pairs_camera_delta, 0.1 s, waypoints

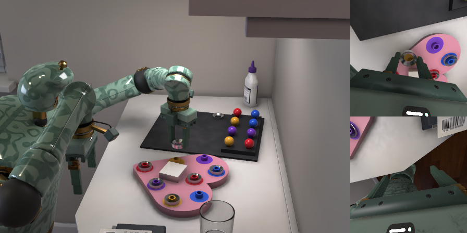R -225 148 1169, 1 90 44, -12 44 -89, 110. L 12 79 1484, 1 89 46, 78 28 -56, 44. Base. Camera 808, -1 -90 -44

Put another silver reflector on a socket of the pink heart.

R: position x=+1 y=+0 z=+1 | L: position x=-7 y=+15 z=-21 rotation rx=-0.2 ry=-3.3 rz=-2.2 grip=-3 | base forward=+0 left=+0 turn_left=+0.0
